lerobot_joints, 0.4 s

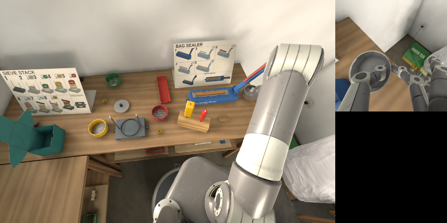R joints -14 54 -20 98 141 13 -39, 787 -46 76, 61 -10 -78, -15 -99 0, 0, tips 0 -13 175, 30 104 172, 0 6 177, -30 104 172. Torso joints 844. Base. Camera -4 190 875, 41 24 -88, 51 -86 0
{"j1.pos": -13.6, "j2.pos": 54.5, "j3.pos": -20.2, "j4.pos": 98.3, "j5.pos": 140.8, "j6.pos": 12.8, "j7.pos": -39.5, "grip.pos": 0, "thumb_x.pos": 0.0, "thumb_y.pos": -12.7, "thumb_z.pos": 174.7, "index_x.pos": 30.3, "index_y.pos": 103.8, "index_z.pos": 172.2, "middle_x.pos": 0.0, "middle_y.pos": 6.3, "middle_z.pos": 177.0, "ring_x.pos": -30.3, "ring_y.pos": 104.0, "ring_z.pos": 172.2, "t1.pos": 843.8, "forward.pos": 0.0, "left.pos": 0.0, "turn_left.pos": 0.0}

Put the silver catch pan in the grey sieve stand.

{"j1.pos": -13.1, "j2.pos": 53.9, "j3.pos": -19.6, "j4.pos": 98.5, "j5.pos": 140.3, "j6.pos": 12.3, "j7.pos": -39.2, "grip.pos": 0, "thumb_x.pos": 0.0, "thumb_y.pos": 10.5, "thumb_z.pos": 162.5, "index_x.pos": 30.3, "index_y.pos": 99.1, "index_z.pos": 175.1, "middle_x.pos": 0.0, "middle_y.pos": -28.5, "middle_z.pos": 154.6, "ring_x.pos": -30.3, "ring_y.pos": 94.7, "ring_z.pos": 176.1, "t1.pos": 843.8, "forward.pos": 0.0, "left.pos": 0.0, "turn_left.pos": 0.0}
